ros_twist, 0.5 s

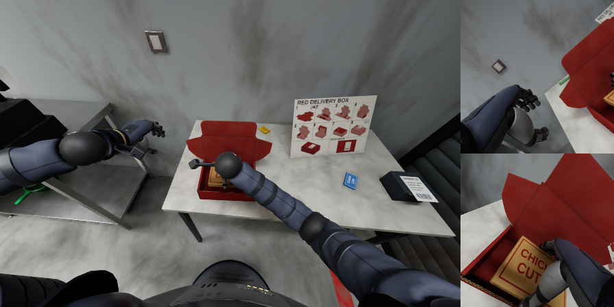R 482 43 117, 0 0 -100, 100 1 0, 96, tips 15 -15 121, 21 108 123, 4 105 125, -12 106 122, -28 98 106. L 492 281 270, 36 -5 -93, -92 14 -37, 47, tips 15 -16 124, 21 -78 126, 4 -78 125, -12 -78 122, -28 -80 109. Base. Camera 128 4 647, 66 4 -75, 6 -100 0

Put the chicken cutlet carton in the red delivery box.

right_twist: {linear: {x: 0.026, y: 0.007, z: -0.093}, angular: {x: 0.00, y: 0.00, z: 0.00}}
right_gripper: {position: 0.092}
right_thumb: {thumb_x: 0.000, thumb_y: 0.000, thumb_z: 0.000}
right_index: {index_x: 0.000, index_y: 0.000, index_z: 0.000}
right_middle: {middle_x: 0.000, middle_y: 0.000, middle_z: 0.000}
right_ring: {ring_x: 0.000, ring_y: 0.000, ring_z: 0.000}
right_little: {little_x: 0.000, little_y: 0.000, little_z: 0.000}
left_twist: {linear: {x: 0.000, y: 0.000, z: 0.000}, angular: {x: 0.00, y: 0.00, z: 0.00}}
left_gripper: {position: 0.047}
left_thumb: {thumb_x: 0.000, thumb_y: 0.000, thumb_z: 0.000}
left_index: {index_x: 0.000, index_y: 0.000, index_z: 0.000}
left_middle: {middle_x: 0.000, middle_y: 0.000, middle_z: 0.000}
left_ring: {ring_x: 0.000, ring_y: 0.000, ring_z: 0.000}
left_little: {little_x: 0.000, little_y: 0.000, little_z: 0.000}
cmd_vel: {linear: {x: 0.000, y: 0.000}, angular: {z: 0.000}}
